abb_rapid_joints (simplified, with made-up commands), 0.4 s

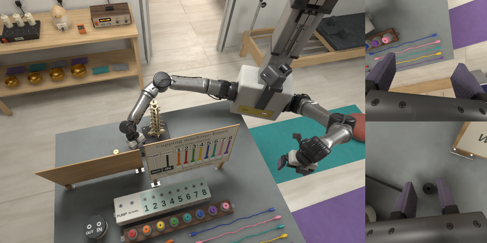R joints -41 104 21 70 -36 68 -85, 479 -622 51, 30 48 -82, 84 -54 0, 36. L joints 128 12 -100 56 -57 109 -133, 560 80 393, 0 0 -100, 0 100 0, 94. Torso joints 336. Base. Camera 1002 -340 1258, -54 -7 -84, -20 98 5
T_ROB_R: MoveAbsJ [-41.5,103.9,21.4,69.9,-36.1,67.6,-84.9], v10, fine, tool0;
T_ROB_R: g_MoveTo 35.8;
T_ROB_L: MoveAbsJ [128.4,12.0,-99.5,56.5,-57.4,109.4,-132.9], v10, fine, tool0;
T_ROB_L: g_MoveTo 94.0;
Set_torso [336.1];
Set_base [0.0,0.0,0.0];

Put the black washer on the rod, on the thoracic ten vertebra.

T_ROB_R: MoveAbsJ [-47.1,104.9,22.2,70.1,-33.2,63.6,-87.4], v80, fine, tool0;
Set_base [-0.1,0.0,0.0];
